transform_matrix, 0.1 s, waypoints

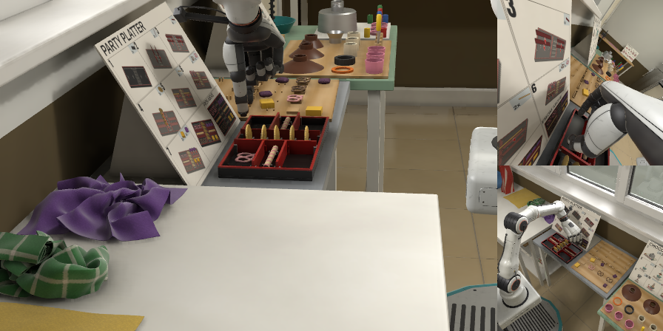R 631 68 810, -1 -3 -100, 12 -99 3, 32, tips 21 30 177, 22 103 178, 9 62 106, -14 57 94, -30 55 85. Base. Camera 169 1582 1266, 27 -89 -35, -96 -28 -4
matrix: 0.992 0.124 -0.012 0.631 0.124 -0.992 -0.029 0.068 -0.015 0.027 -1.000 0.810; gripper: 0.032; thumb: 0.021 0.030 0.177; index: 0.022 0.103 0.178; middle: 0.009 0.062 0.106; ring: -0.014 0.057 0.094; little: -0.030 0.055 0.085
base: 0.000 0.000 0.000

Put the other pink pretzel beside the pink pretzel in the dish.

matrix: 0.980 0.200 -0.002 0.631 0.200 -0.979 -0.027 -0.005 -0.007 0.026 -1.000 0.810; gripper: 0.031; thumb: 0.021 0.029 0.177; little: -0.030 0.056 0.084
base: 0.000 -0.001 0.000
